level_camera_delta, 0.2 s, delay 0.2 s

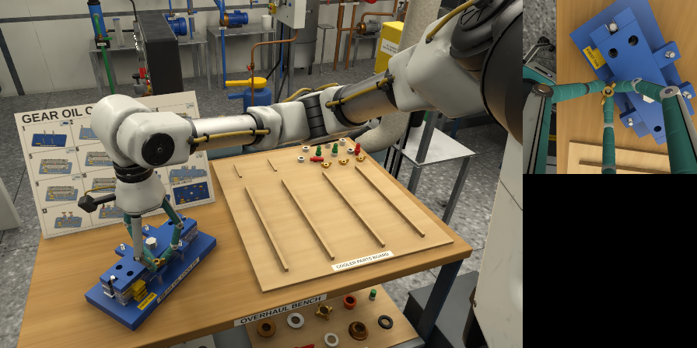R -202 541 496, 0 100 -1, 3 1 100, 11, tips 0 -13 199, 8 5 199, -12 5 199. Base. Camera 1483, 0 56 83, 100 -1 0

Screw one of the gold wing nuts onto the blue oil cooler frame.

R502502500501547499489t500511497i490494496m509489496 B500500500
